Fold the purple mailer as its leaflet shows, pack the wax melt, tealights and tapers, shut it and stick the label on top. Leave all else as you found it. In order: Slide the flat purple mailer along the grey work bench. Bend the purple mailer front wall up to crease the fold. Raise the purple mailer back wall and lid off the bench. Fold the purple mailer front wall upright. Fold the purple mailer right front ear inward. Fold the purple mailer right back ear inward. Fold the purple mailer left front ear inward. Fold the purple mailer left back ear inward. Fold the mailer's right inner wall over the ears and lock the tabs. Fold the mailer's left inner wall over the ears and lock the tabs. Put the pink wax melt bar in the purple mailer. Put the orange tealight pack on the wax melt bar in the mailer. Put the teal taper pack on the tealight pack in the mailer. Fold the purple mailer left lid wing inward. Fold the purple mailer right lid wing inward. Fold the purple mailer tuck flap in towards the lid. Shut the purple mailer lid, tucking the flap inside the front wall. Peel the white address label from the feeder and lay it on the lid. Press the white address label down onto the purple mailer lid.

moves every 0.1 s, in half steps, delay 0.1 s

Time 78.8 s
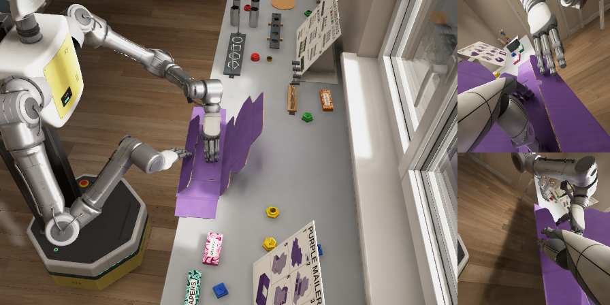C548 R448811509501600501546499589039t531605601i529655604m505665610r480657605e372796443 L485813545501600498495502600104t509510633i525387635m506387635r489387631e429779634

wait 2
Rr499496504
Lm502508502
hold
R488506501506500499500r499496504
R472510501517496492500 Lm502509502
R458516501527492487500
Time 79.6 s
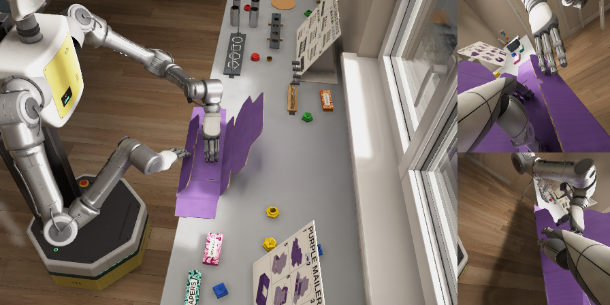C548 R445812510504600507544492589039t531605601i529655604m505665610r481655607e366797442 L485813545501600498495502600104t509510633i525387635m507387635r489387631e429779634

R454524503531492487500r499497503e403518501
R454534505533492486500r499499501e402516507
R457544509533492486500r499501500e404510509
R456536485525496491500r500502498e415496493
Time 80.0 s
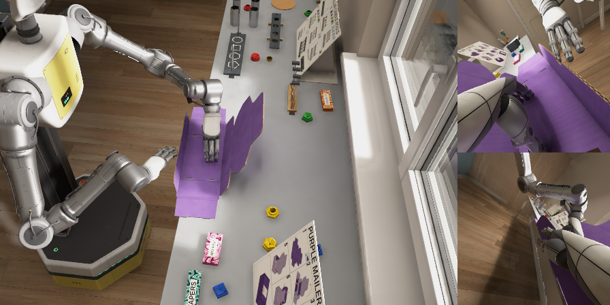C548 R437818511513595530536468587039t531605601i529655604m505665610r480653609e346800442 L485813545501600498495502600104t509510633i525387635m507387635r489387631e429779634

R456514445510502497500r501503497 Lm502508502
R466492411500504500500
R485482397496504502500
R500478393498504502500e486454443
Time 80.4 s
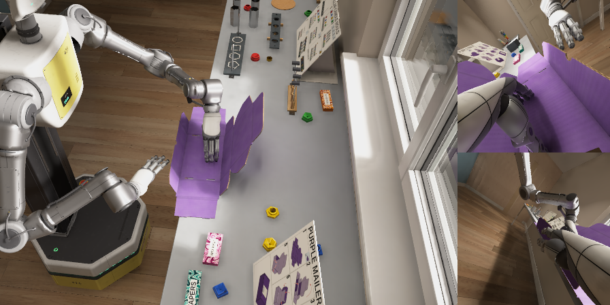C548 R430818496515593533538464585039t531605601i529655604m505665610r481656606e334793433 L485813545501600498495502600104t509510633i525387635m507388635r489387631e429779634

R508476392498504502500e493456451
R508476392e497456452 Lm501507502
R508476390496502502500e499456454
R505482415 Lm501506502
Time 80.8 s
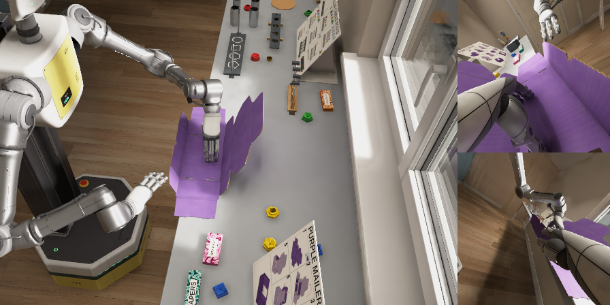C548 R432813473515594532540465585039t531605601i529655604m505665610r481656606e332784423 L485813545501600498495502600104t509510633i525387635m507388635r489387631e429779634

R504490459
hold
R500498502 Lm500505501
hold
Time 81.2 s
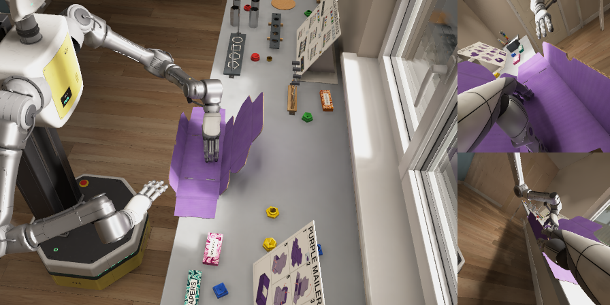C548 R432812467515594531540465585039t531605601i529655604m505665610r481656606e332782421 L485813545501600498495502600104t509510633i525387635m508389636r489387631e429779634

Rt500499501i500499502m500499501 Lm500505501
R498500502t500498501i501491510m500478517r501490509 Lm500504502
Rt498491503i502483516m500416523r503446525
Rt498486501i502473521m501384483r507397503
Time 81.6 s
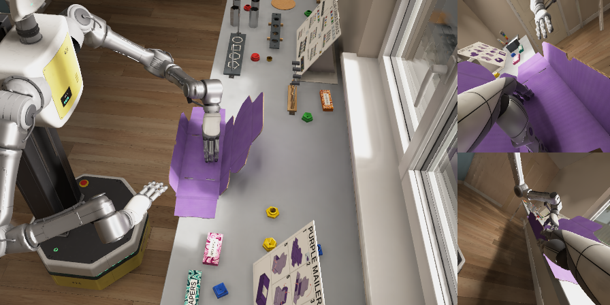C548 R432812467514594531540466585021t530603601i530646614m505633632r482638620e332782421 L485813545501600498495502600104t509510633i525387635m507388635r489387631e429779634

Rt497484501i502478514m501409443r507400450 Lm499504502
Rt498489501m501462442r504444434
Rt499493501i500490504 Lm499503502
Ri499494503
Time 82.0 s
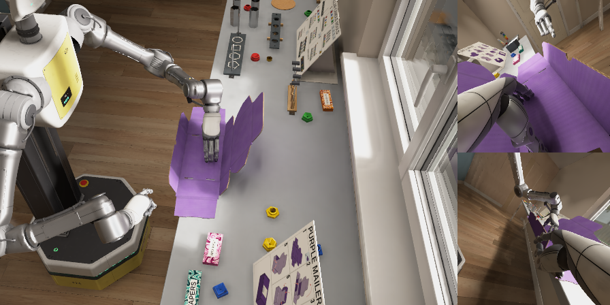C548 R432812467514594531540466585000t528588602i532624628m506542578r489540570e332782421 L485813545501600498495502600104t509510633i525387635m507388635r489387631e429779634

Rt500498500r500500497
R510502515t500499501
R524506536t500499500m500500497 Lm499502501
R536508552
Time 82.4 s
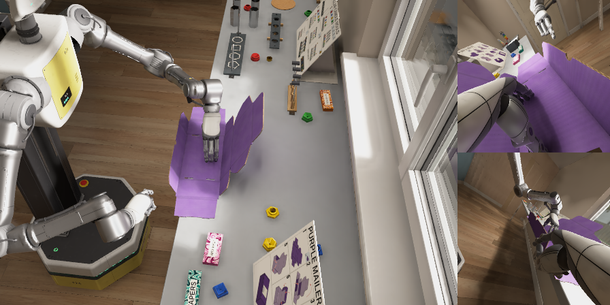C548 R434813470514594531540466585000t527586602i531619631m505543575r489541564e335783421 L485813545501600498495502600104t509510633i525387635m506388636r489387631e429779634

R541510558
R544506550m501500497
R548498531500502498500
R554488512500498498500 Lm500502502
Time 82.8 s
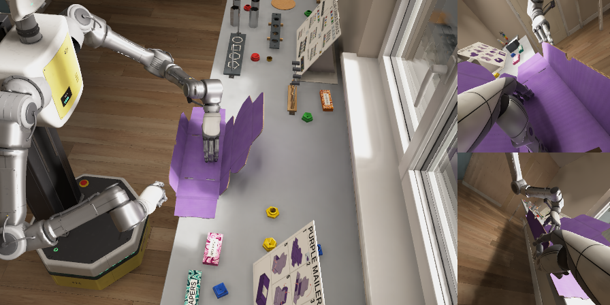C548 R444814480514594531540466585000t527586602i531619631m506543573r489541564e345787425 L485813545501600498496502600104t509510633i525387635m507388635r489387631e429779634

R560482499500492498500
R564482499500488500500m500500497
R569486504500484500500
R566488517500482500500 Lm499501501
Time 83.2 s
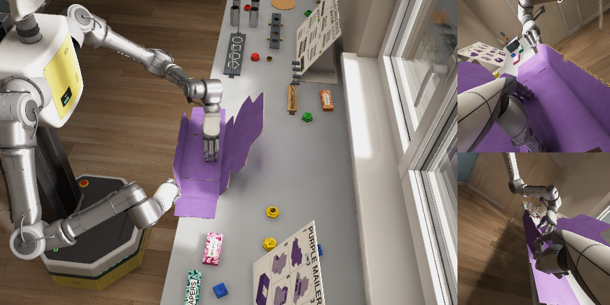C548 R457811480512594532533466588000t527586602i532618631m506543573r489541564e361785425 L485813545501600498495502600104t509510633i525387635m507388636r489387631e429779634

R562488529500482500500
R553488542500478498500m500500497
R540488552500474498500i499502499
R526488555500470500500i499503499
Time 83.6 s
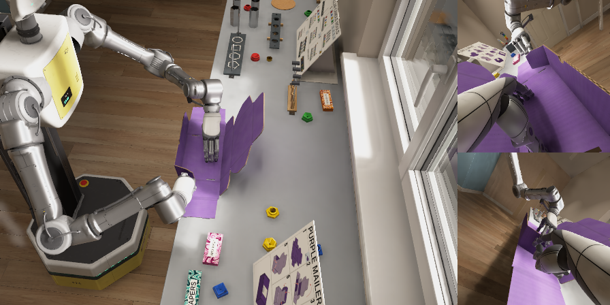C548 R468809488507594534518465592000t527586602i531617632m505543571r489541564e380783429 L485813545501600498496502600104t509510633i525387635m506388635r489387631e429779634

R516490551498468500500
R509490547494466499500
R501490544488466499500i500503499
R494490541482468500500
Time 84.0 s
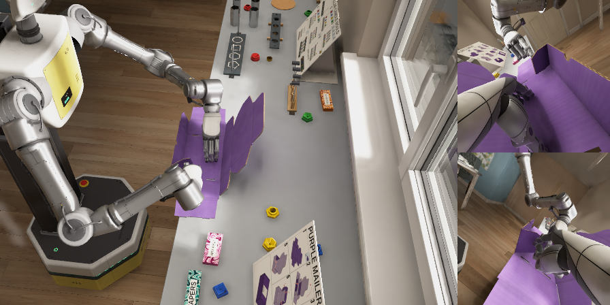C548 R470807498499595531495469595000t527586602i531619631m505543571r489541564e393779434 L485813545501600498496502600104t509510633i525387635m506387635r489387631e429779634

R488490540478472498500
R482494538477474496500 Lm500501502
R478498537477474494500i500501499
R483500526481478496500
